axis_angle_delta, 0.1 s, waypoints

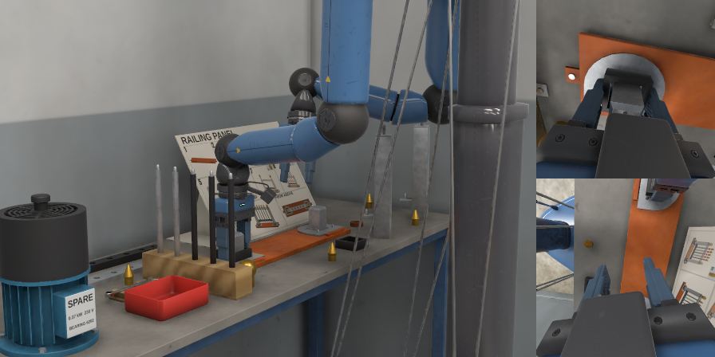R 333 0 177, -9 28 -95, 95 30 1, 49. L 382 172 32, 0 0 -100, 0 -100 0, 56. Base. Camera -696 1489 483, 59 -79 -17, -80 -60 -1

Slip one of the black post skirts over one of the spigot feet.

right position: 0.0 0.1 0.0; rotation: 0.13 -0.52 -0.84 0.6
left position: 0.0 0.0 -0.2; rotation: -0.22 -0.43 -0.88 0.7; gripper: 7.3
base: -0.1 0.0 0.0
